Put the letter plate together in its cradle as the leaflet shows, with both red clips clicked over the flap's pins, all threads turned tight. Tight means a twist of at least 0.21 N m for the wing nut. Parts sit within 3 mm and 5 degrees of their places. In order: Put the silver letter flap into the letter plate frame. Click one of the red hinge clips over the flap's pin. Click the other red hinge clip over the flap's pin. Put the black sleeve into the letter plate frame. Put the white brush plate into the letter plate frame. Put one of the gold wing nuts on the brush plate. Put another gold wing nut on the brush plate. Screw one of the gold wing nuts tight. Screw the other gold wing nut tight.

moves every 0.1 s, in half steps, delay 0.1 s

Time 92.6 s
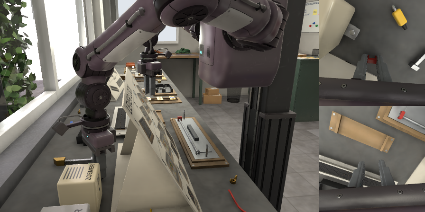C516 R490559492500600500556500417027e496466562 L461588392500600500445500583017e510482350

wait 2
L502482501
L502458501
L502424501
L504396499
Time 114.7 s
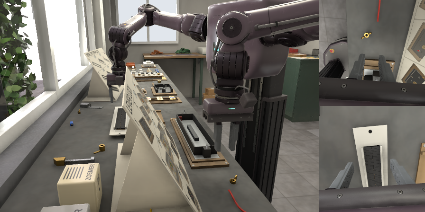C516 R456575519501600500599499511072e486478581 L541570392500600500401500490027e609481372

hold
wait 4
R502500499
hold
hold
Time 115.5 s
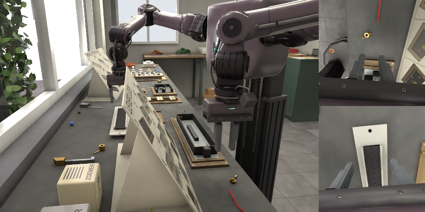C516 R456575518500600500599500511072e486478581 L542570392500600500401500490027e609481372

hold
R505500485
R508502461
R509506428
R514514404
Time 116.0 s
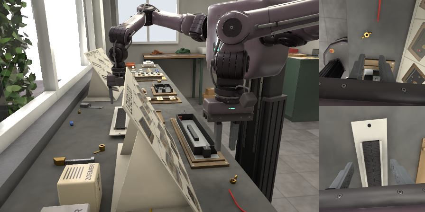C516 R457575514500600500599500511072e484477577 L542570393500600500401500490027e609481372

R515526408499498502500
R512532431
R506532464e487510452
R502526492
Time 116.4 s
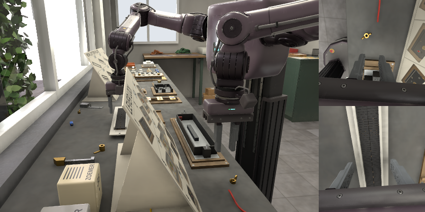C516 R459581495500600500599500512072e477479560 L541571392500600500401500490027e609481372

R501514502
hold
hold
hold
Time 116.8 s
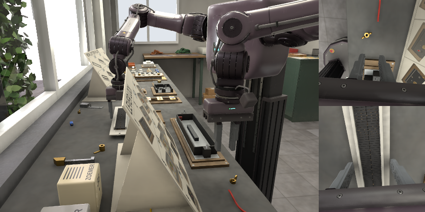C516 R459585494500600500599500512072e477480557 L542570392500600500401500490027e610481372

hold
R501500502500500500466
hold
hold
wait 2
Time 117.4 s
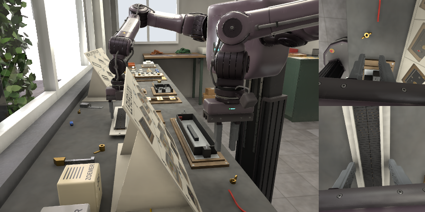C516 R459585494500600500599500512058e477480558 L542570392500600500401500490027e609481372

hold
hold
hold
R502488501
R502474501
